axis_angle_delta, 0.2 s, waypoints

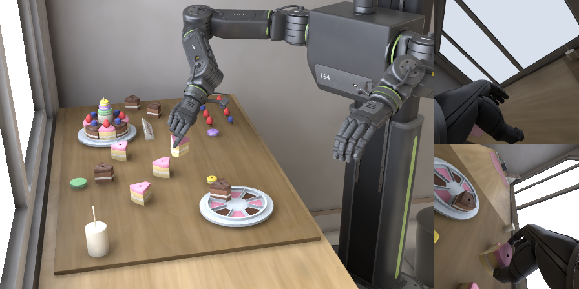R 572 -184 135, 40 -21 -89, 74 64 18, 26, tips 12 13 104, 13 66 105, 5 38 53, -8 36 47, -18 35 43. L 544 330 272, 37 2 -93, -93 -5 -37, 60, tips 13 -3 105, 17 -76 105, 4 -75 105, -10 -76 102, -23 -77 91. Base. Camera 1438 951 803, -60 -68 -43, -74 67 -1

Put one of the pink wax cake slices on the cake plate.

right position: -2.4 6.3 -1.0; rotation: -0.06 0.10 0.99 6.5; gripper: 1.2; thumb: 0.1 1.6 -0.3; index: 0.2 -1.6 -0.3; middle: 0.0 0.0 0.0; ring: 0.0 0.0 0.0; little: 0.1 -0.1 0.1
left position: 0.0 0.0 0.0
base: 0.0 0.0 0.0
